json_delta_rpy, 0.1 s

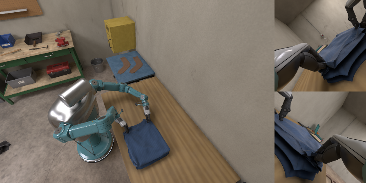R 504 -47 874, 44 -36 -82, 63 -52 57, 0, tips 15 37 125, 22 49 125, 4 49 125. L 665 82 873, 25 -52 -82, -34 74 -58, 0, tips 15 -38 125, 22 -48 125, 5 -48 125. Base. Camera 704 -497 1924, -15 65 -75, 98 20 -2

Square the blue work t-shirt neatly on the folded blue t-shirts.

{"right": {"position": {"x": -0.8, "y": 1.0, "z": 0.0}}, "left": {"position": {"x": -0.2, "y": 0.7, "z": 0.5}}}
